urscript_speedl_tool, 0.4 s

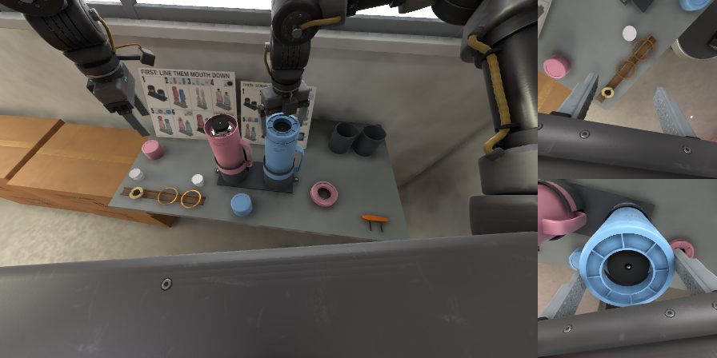R 40 386 400, 0 100 0, 95 0 32, 105. L -327 332 364, 0 100 -1, 33 -1 -94, 70. Base. Camera 694, 0 87 49, 100 0 0

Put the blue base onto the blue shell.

speedl(in_tool([0.003, -0.002, -0.002, 0.00, 0.00, -0.21]), a=5) # right
rq_move(0) # right
speedl(in_tool([0.000, 0.000, 0.000, 0.00, 0.00, 0.00]), a=5) # left
rq_move(92) # left
set_base([0.000, 0.000, 0.000])
